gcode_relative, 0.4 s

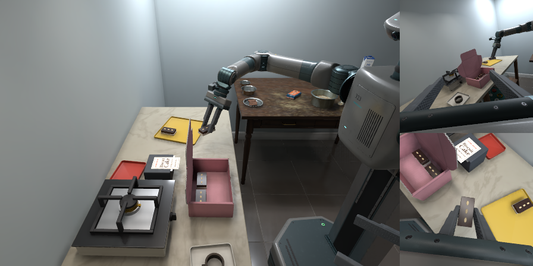R 657 -277 130, 37 25 -89, 56 -83 0, 38. L 424 419 280, 66 -75 -7, -75 -65 -13, 128. Base. Camera 754 683 740, -5 -83 -55, -100 7 -1

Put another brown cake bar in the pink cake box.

T1 G91 G1 X-14.7 Y95.4 Z1.6 A-0.3 B0.1 C14.7 S37.0
T2 G91 G1 X0.2 Y0.4 Z-0.2
